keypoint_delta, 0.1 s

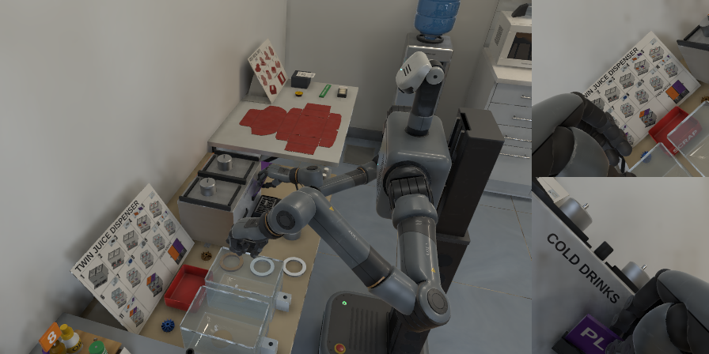R -6 971 1279, -57 77 29, -76 -63 19, 0, tips 16 38 124, 24 54 125, 6 54 125, -13 42 57. L -41 738 694, -8 100 3, 91 9 -41, 17, tips 17 -30 123, 25 -64 124, 6 -63 125, -13 -40 66. Base. Camera 1115, 0 59 81, 100 -1 0

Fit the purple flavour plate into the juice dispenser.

R501503506496499490496499491t502512495i499492497m500494497r500499500 L500500500t500500500i500499500m500501500r500500500 B500500500
